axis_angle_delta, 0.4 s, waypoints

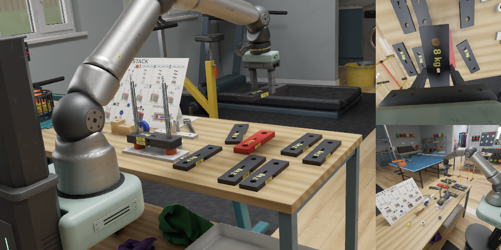R 679 -117 980, 6 -1 -100, 11 99 -1, 55. Base. Camera -554 -801 1294, 74 61 -28, 61 -79 -9

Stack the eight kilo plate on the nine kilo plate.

position: -5.9 9.2 10.6; rotation: -0.04 0.00 -1.00 25.9; gripper: 4.5
base: 0.0 0.0 0.0
